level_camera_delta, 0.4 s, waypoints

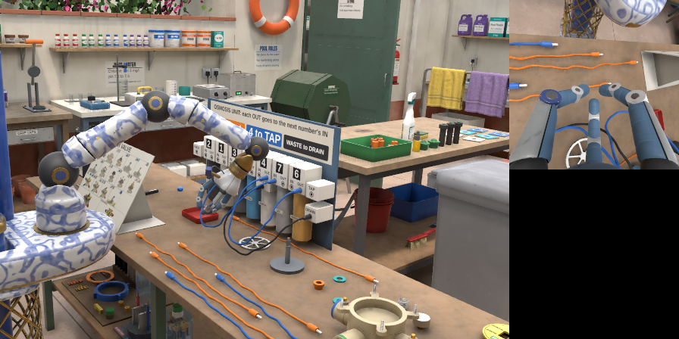R -135 575 1633, -62 78 0, -8 -6 100, 18, tips 0 -17 146, 14 9 146, -15 8 146. Base. Camera 741, 1 26 97, 100 -4 0

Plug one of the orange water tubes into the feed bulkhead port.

R468563512527546508500t500500500i501500500m500501500
